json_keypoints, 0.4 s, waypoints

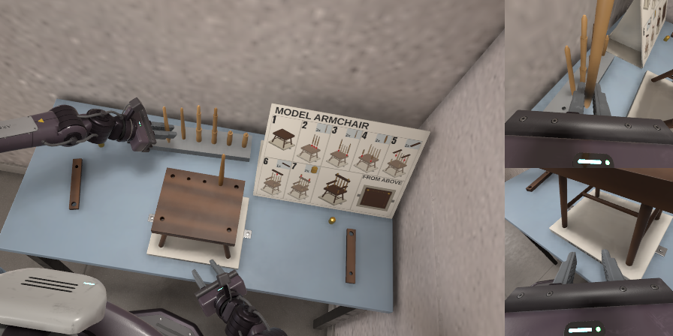R 331 -63 73, 47 67 -58, 82 -57 0, 40. L 615 181 146, 59 -58 -56, -70 -71 -1, 12. Base. Camera 99 -167 1191, 44 9 -89, 39 -91 10
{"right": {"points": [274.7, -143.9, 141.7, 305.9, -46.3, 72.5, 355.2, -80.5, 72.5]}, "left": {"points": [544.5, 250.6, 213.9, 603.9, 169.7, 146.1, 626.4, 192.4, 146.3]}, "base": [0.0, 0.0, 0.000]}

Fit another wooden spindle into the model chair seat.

{"right": {"points": [275.2, -144.1, 141.6, 306.4, -46.4, 72.4, 355.7, -80.7, 72.3]}, "left": {"points": [497.3, 149.8, 300.5, 551.0, 66.5, 232.1, 566.7, 79.0, 232.2]}, "base": [0.0, -0.1, 0.000]}
